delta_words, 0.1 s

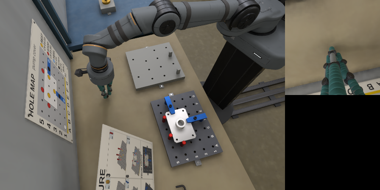R -203 702 390, -11 99 -4, 71 5 -71, 16. Base. Camera 1606, -4 88 47, 100 4 0

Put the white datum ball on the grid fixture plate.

R right 6 up 26 near 3 ccw 1 close 16 B500500500
